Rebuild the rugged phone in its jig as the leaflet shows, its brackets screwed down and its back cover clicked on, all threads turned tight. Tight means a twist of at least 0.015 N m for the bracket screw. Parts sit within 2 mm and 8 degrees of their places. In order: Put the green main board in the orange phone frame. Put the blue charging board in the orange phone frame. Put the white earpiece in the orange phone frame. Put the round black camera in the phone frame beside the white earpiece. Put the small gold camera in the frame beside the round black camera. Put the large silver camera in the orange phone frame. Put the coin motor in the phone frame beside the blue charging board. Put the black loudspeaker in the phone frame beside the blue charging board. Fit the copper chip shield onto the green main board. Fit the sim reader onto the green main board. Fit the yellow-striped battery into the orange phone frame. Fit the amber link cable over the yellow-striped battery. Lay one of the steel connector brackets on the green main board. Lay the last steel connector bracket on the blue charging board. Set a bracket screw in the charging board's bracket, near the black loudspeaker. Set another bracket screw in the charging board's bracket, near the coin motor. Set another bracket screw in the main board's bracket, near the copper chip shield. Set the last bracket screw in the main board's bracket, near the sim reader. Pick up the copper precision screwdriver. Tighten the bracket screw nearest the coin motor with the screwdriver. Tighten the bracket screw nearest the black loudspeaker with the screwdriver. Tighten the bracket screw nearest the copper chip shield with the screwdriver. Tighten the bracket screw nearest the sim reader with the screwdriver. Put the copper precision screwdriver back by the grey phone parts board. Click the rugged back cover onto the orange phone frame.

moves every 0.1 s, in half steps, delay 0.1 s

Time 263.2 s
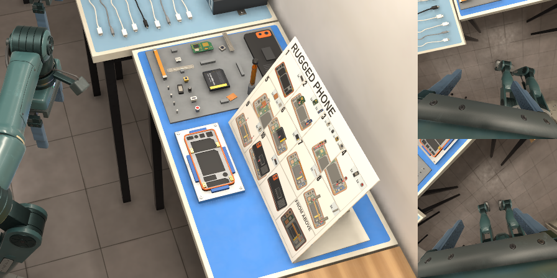C552 R428769464500600500488500401110e417724391 L415776551501600501489501401110e353724594

hold
R500506500 L500506500
R500520500e500518500 L500520500e500518500
R500536500e500536500 L500536500e500536500
R500546500e500546500 L500546500e500546500
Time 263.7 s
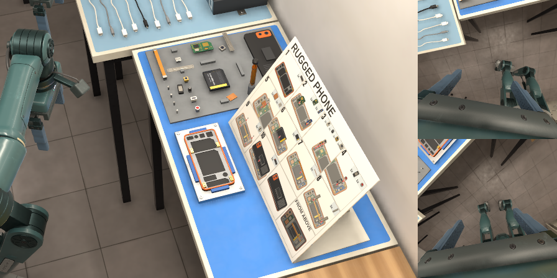C552 R428773464500600500488500401110e417726391 L415779551501600501489501401110e353726594

R500544500e500544500 L500544500e500544500
R500536500e500540500 L500536500e500542500
R500520500e500524500 L500520500e500528500
Le500510500
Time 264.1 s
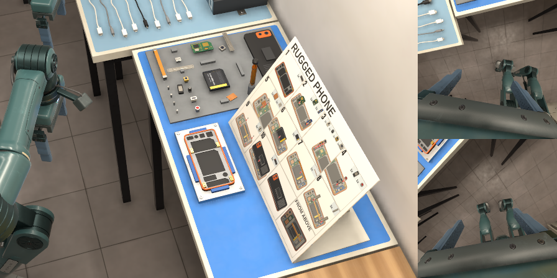C552 R428781464500600500488500401110e417736391 L415788551500600501489501401110e353736594

hold
hold
hold
B501500501
B508501504
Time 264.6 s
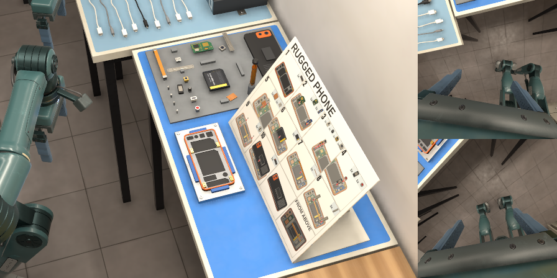C552 R428781464500600500488500401110e417736391 L415788551501600501489501401110e353736594

B520503511
B533505518
B543507524
B552509528
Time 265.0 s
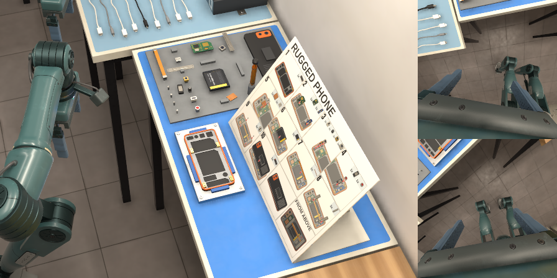C552 R438781468500600500492500400110e426736394 L421788554501600501493501400110e357736595

B558511532
B563511534
B565512536
B564511535
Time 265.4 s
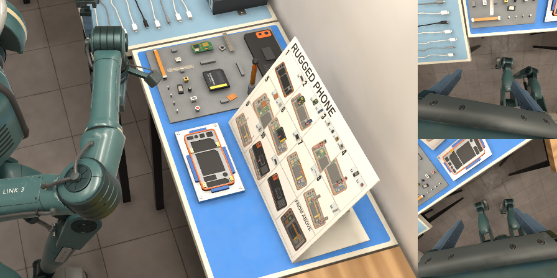C552 R463781480500600500501500400110e457736404 L438788564501600501502501400110e369736598

B559511533
B552509529
B545508525
B536506520
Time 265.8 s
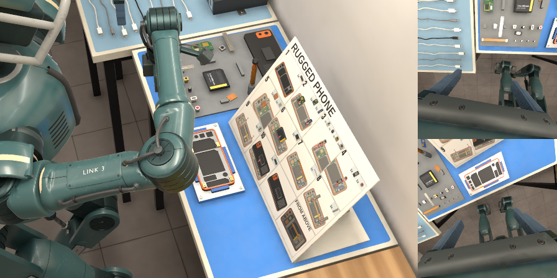C552 R486781494500600500511500401110e489736418 L453788575500600501512501401110e382736602

B524504514
B511502507
hold
hold
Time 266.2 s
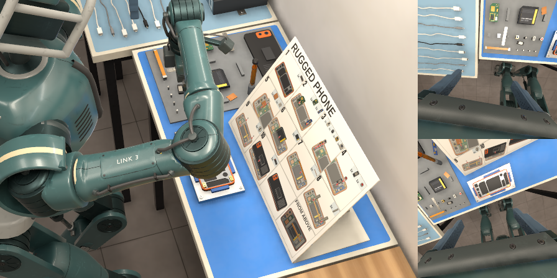C552 R494781499500600500514500401110e502736426 L458788580500600501515501401110e388736605

hold
hold
hold
hold
R500500489 L512498492
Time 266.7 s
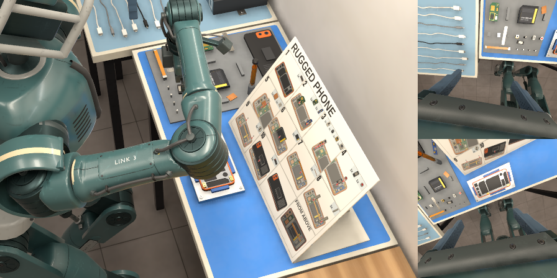C552 R494781499500600500514500401110e502736425 L458788579500600501515501401110e387736605

R500500476 L524498484
R501500463 L536496478e556518522
R503500458 L541496476500498500500e555488509
R502500455 L544496473e550446491
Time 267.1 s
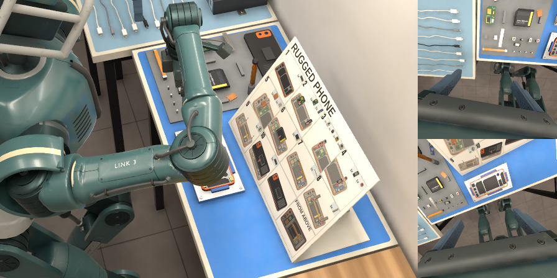C552 R494781495500600500514500401110e502736421 L463787577500600501515501401110e395739608

R502500446 L551494468500498500500e552408470
R502500420 L575490454e580390452
R504500397 L595490441498498499500e605408450
R506500387 L600490437498498499500e611436450
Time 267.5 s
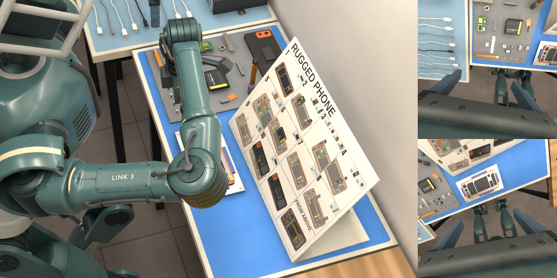C552 R494781479500600500514500401110e500739403 L477785568500600501517501401110e414717599

R505500384 L593490442498498499500e601456453
R503500383 L577492453e585484470
R503500383 L559492465e565506487
R503500383 L538496477e541512496
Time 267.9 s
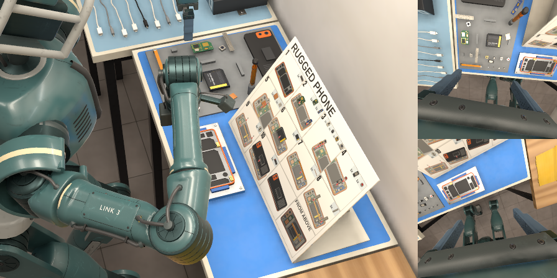C552 R494781454500600501514501401110e490744378 L495784555499600500518500402110e433713592

R504500382 L523496486499498497500e525508498
R504500382 L511498494e511504500
R503500388
R504500397 L499500502500500500500
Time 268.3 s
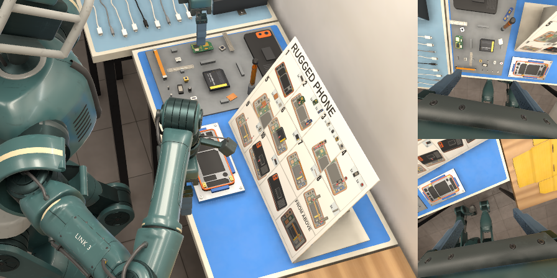C552 R494781432500600501514501401110e477749363 L499783553500600500519500402110e436714591

R505498408
R504498425 L500500500
R503500443
R501500463
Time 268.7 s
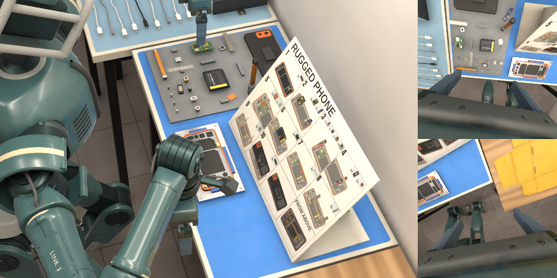C552 R494781411500600500514501401110e458755351 L499783553500600500519500402110e436714591

R501500477
hold
hold
hold
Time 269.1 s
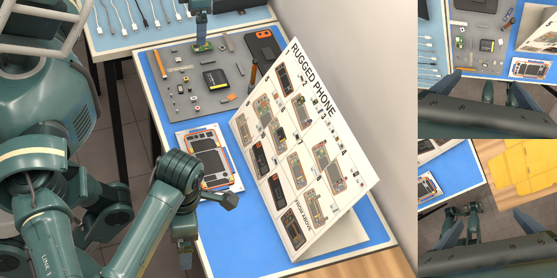C552 R494781406500600500514500401110e456756350 L499783553500600500519500402110e436714591

hold
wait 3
L500510509500500500460
L501526518500498500460
L499550532500496500460
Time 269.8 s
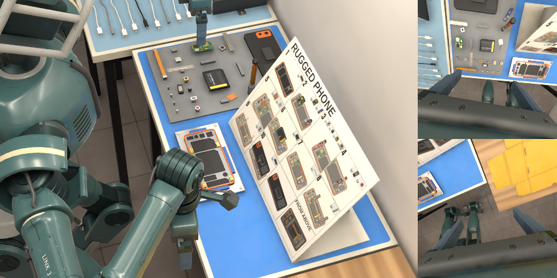C552 R494781407500600500514500401110e456756350 L499784554500600500518500402108e436714592

L499570548500494500460
L500586561500494500460
L501596568500494500460
L500600570500494500460
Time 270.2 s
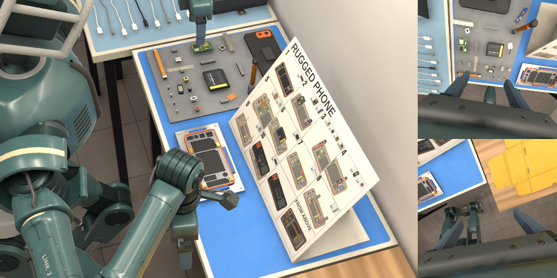C552 R494781407500600500514500401110e456756350 L499801565500600500523500403067e436723598

L500600570500492500460
L499596567500494500464
L500584559501494498500
L501568548
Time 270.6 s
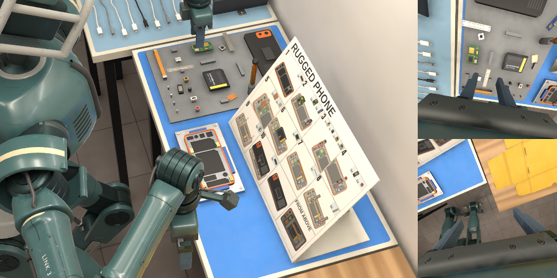C552 R494781407500600500514500401110e456756350 L500821579500600499527500404031e437733602

L499556537500496500500
L501538522
L502524512
L501510503
